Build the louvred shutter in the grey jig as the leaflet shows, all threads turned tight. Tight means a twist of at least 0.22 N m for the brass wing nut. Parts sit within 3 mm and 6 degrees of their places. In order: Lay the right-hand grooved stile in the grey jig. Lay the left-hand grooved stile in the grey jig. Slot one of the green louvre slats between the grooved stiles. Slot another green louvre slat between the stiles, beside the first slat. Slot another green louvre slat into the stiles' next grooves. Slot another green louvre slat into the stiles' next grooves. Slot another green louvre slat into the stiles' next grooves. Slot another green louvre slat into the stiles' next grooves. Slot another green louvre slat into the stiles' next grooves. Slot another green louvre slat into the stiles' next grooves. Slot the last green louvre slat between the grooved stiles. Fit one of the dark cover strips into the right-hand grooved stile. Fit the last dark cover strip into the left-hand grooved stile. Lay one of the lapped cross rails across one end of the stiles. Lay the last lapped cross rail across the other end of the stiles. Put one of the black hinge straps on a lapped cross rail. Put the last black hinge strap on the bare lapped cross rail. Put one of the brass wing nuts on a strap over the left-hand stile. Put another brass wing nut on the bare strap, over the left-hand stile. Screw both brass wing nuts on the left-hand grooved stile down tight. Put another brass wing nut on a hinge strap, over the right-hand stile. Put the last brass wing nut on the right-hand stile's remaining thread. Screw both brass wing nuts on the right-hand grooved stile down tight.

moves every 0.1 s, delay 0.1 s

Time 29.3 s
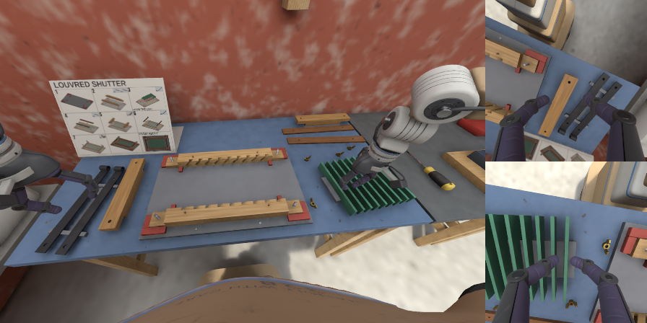C549 R586610316500600500402500480018t500481646i500515646e621516283 L403585291501600500414500449053t500535646i500465646e371503249

Rt500501500i500501500
hold
hold
L501499499
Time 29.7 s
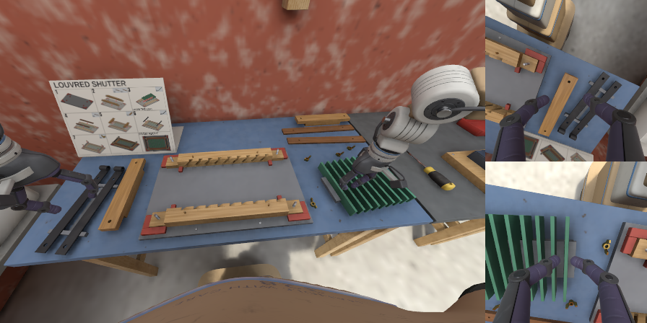C549 R586610316500600500402500480017t500482646i500516646e621516283 L403584291500600500414500449053t500535646i500465646e371503249

L502499499
hold
hold
hold
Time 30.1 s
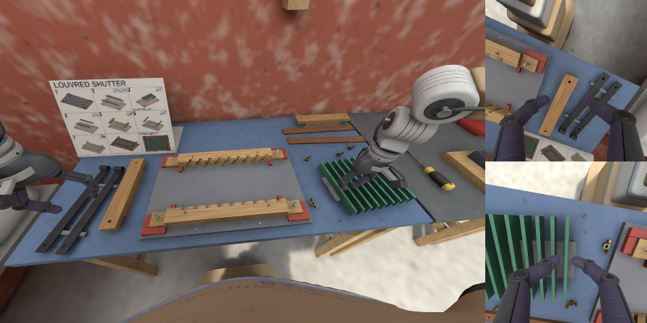C549 R586610316500600500402500480018t500482646i500516646e621516283 L403584291500600500414500449053t500535646i500465646e371503249

R500511499e499510505
R500522499e499519508
R500525499e499519508
R500519500t500504500i500496500e499516506
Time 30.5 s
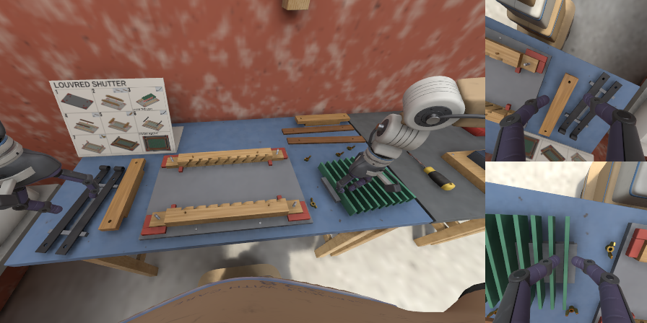C549 R586616316500600500402500480018t500482646i500516646e621520284 L403585291500600500414500449053t500535646i500465646e371503249

R500512499 L500499498
R500506498t500505500
R500502498t500504500i500496500
R500500499t500504500i500496500
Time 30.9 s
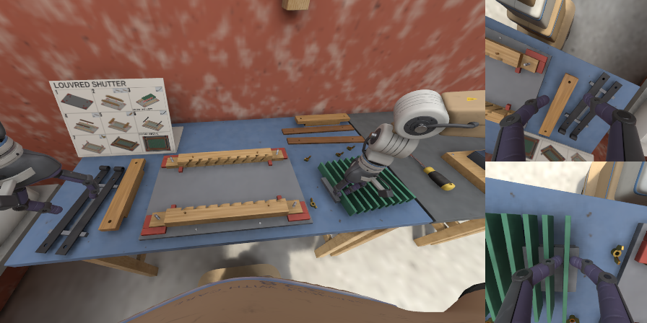C549 R586621316500600500402500480009t500487646i500512646e621525286 L403585291500600500414500449053t500535646i500465646e371503249

Rt500504500i500496500
Rt500501500i500500501 L500499499
Rt500508496i500487494
Rt500517491i500475486
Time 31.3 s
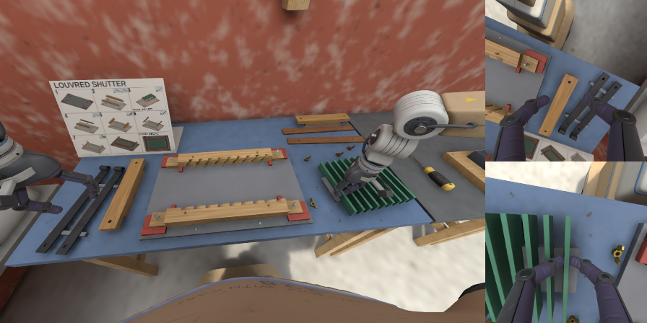C549 R586621316500600500402500480006t500489646i500512647e621525286 L403585291500600500414500449053t500535646i500465646e371503249

R500497499t500523487i500466478
R500484499t500521488
R500470499t500521488
R497460499
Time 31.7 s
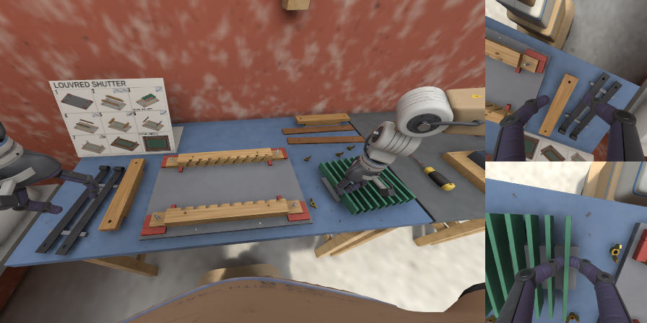C549 R586617316500600500402500480002t500491645i500509646e622524285 L403585291500600500414500449053t500535646i500465646e371503249

R491461499499500501500
R474473499499501504500
R458487500498502508500
R449497501498502510500e481497517
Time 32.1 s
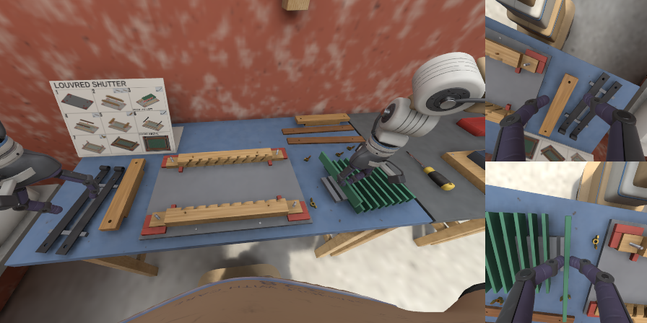C549 R578605316496600500402496480002t500491645i500509646e621518284 L403585291500600500414500449053t500535646i500465646e371503250

R446499501498501510500
R445500500498501510500
R445500500498502510500
R445500500499502511500
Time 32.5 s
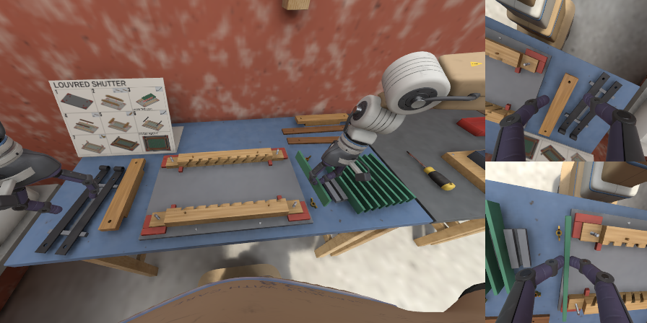C549 R556605317483598497403482483002t500491645i500509646e613517291 L403585291500600500414500449053t500535646i500465646e371503249

R445500501499502511500
R445500501499502511500e476507516
R445500500499502511500e475507515
R446500500499502511500
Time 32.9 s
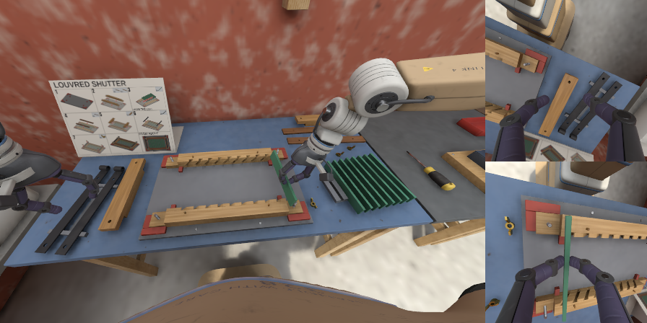C549 R530605317467594495407467486002t500491645i500509646e601520300 L403585291500600500414500449053t500535646i500465646e371503249

R445500501499502511500
R446500501500502511500
R445500501500502511500
R447500501500502511500
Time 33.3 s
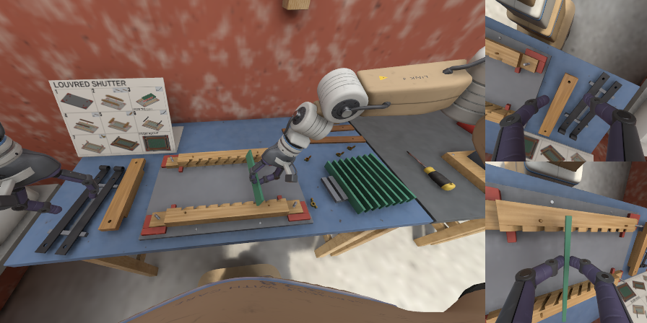C549 R507605318454589495412454489002t500491645i500509646e590526305 L403585291500600500414500449053t500535646i500465646e371503249

R445500501500502511500e469515509
R447500501500502510500e468513507
R447501500500502510500e467517505
R446501501500502511500e467520504
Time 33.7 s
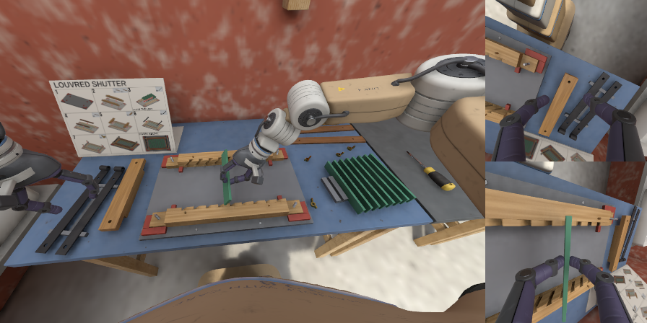C549 R484605319442581495419442492002t500491645i500509646e576532308 L403584291500600500414500449053t500535646i500465646e372503249

R448500501500502511500e467519502
R449501501500502511500
R453504501500502510500
R470508501
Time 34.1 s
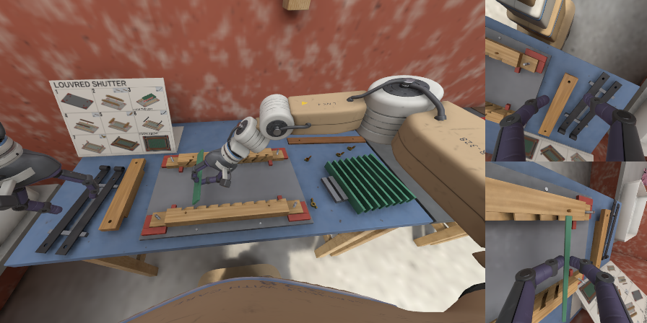C549 R462607319431572495428431495002t500491645i500509646e563541308 L403585291500600500414500449053t500535646i500465646e372503249

R490512500
R501510500
R502506499501500501500
hold
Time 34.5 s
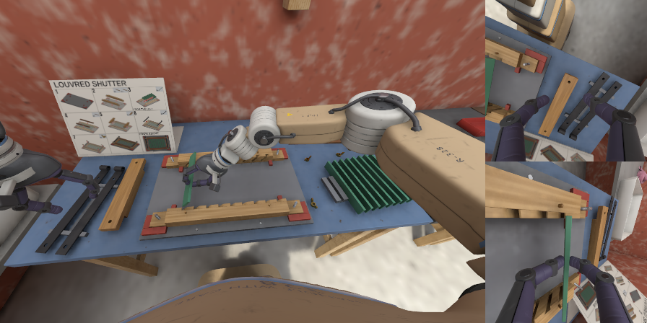C549 R459611320430571496429430495002t500491645i500509646e560544308 L404585291500600500414500449053t500535646i500465646e372503249

hold
hold
hold
hold
R503498499
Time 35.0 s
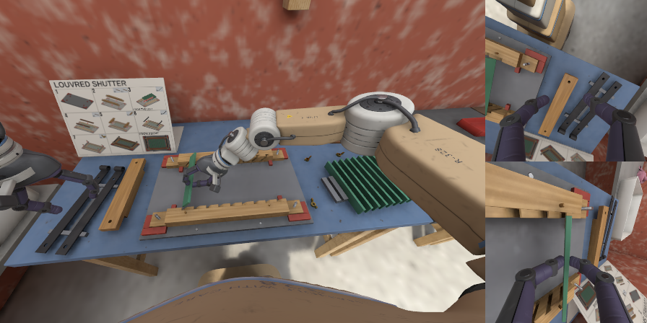C549 R459611320429571496430429494002t500491645i500509646e560545308 L403585291500600500414500449053t500535646i500465646e372503249

hold
hold
R501499499
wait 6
R502501498500500501500
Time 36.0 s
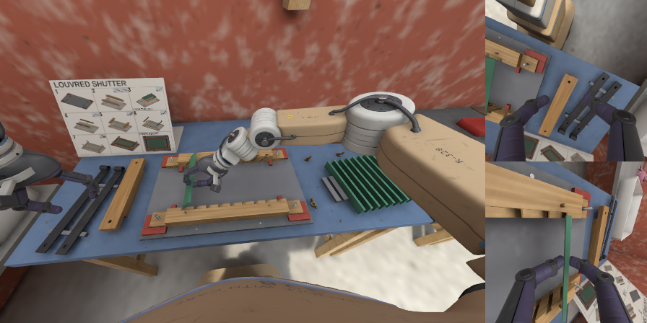C549 R459611320429571496430429494002t500491645i500509646e561545308 L403585291500600500414500449053t500535646i500465646e372503249

R502504498
R502505497500500502500
R501505498501500502500
R500505498
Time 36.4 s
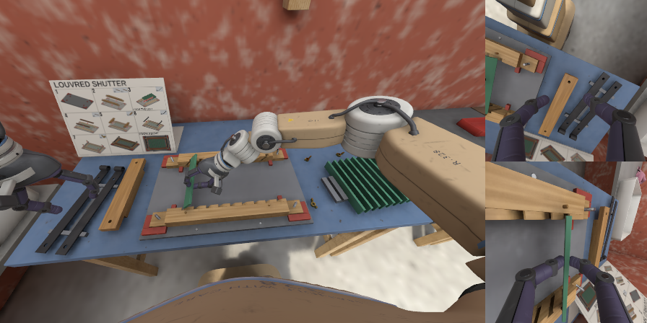C549 R459614319428569496431428494002t500491645i500509646e562547308 L403585291500600500414500449053t500535646i500465646e372503249

R499504498500500501500
R498502498
R499501498
R500500499
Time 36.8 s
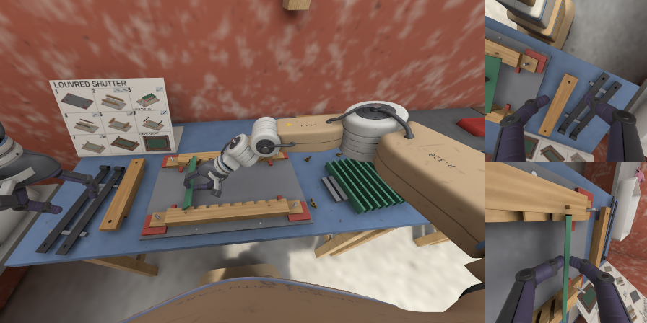C549 R458615319427569496432427494002t500491645i500510646e561549307 L403585291500600500414500449053t500535646i500465646e372503249

hold
hold
R495505498
R490510498
R488512497
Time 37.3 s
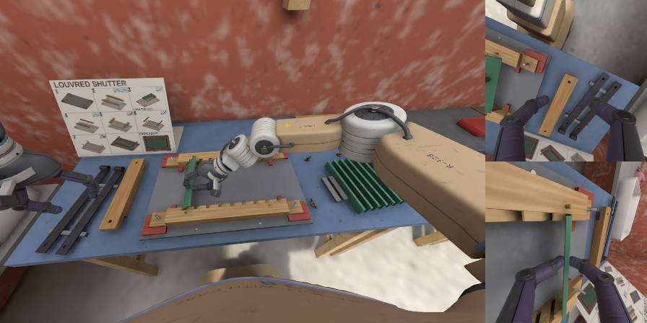C549 R457616319427569496432427494002t500492645i500510646e560549307 L403585291500600500414500449053t500535646i500465646e372503249

R490510498t500515492i500474485
R493507498t500505498i500490496
R497503499t500499500i500501500
Rt500497500i500503500
